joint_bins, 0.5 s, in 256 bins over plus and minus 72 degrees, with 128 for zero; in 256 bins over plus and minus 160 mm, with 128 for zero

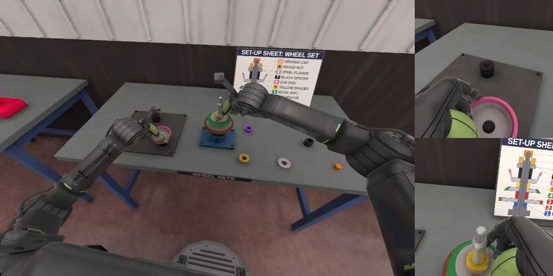R joints 80 21 -79 93 -136 69 -80, 584 40 956, 12 49 -87, 97 -24 0, 31, tips 15 16 124, 15 78 125, 6 44 74, -10 42 63, -22 41 57. L joints 20 45 -20 120 19 -86 91, 509 291 872, 36 -32 -88, -66 -75 1, 60, tips 15 6 125, 15 -94 125, 6 -44 67, -10 -40 60, -21 -40 54. Torso joints 375. Base. Camera 101 15 1342, 66 11 -74, 17 -99 0

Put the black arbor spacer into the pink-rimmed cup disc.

125 151 130 144 128 128 129 87 128 128 128 128 128 128 128 128 128 128 127 129 129 127 130 128 128 128 128 128 128 128 121 128 128 128 128 128 128 128 128 125 128 127 127 128 127 126 128 128 128 128
